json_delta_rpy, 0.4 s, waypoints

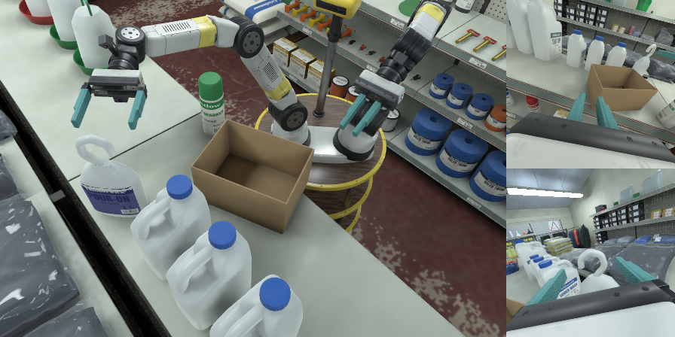R 625 -573 1511, 100 6 -8, 6 -100 0, 110. L 515 -21 1440, 73 -55 -41, -60 -80 0, 26. Camera 1190 -211 2075, -64 -4 -77, -8 100 1

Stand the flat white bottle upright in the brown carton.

{"right": {"position": {"x": 84.3, "y": 2.5, "z": -7.8}, "rotation": {"roll": 0.4, "pitch": 0.1, "yaw": -0.6}, "grip": 0.64}, "left": {"position": {"x": 0.5, "y": -0.6, "z": -0.2}}}
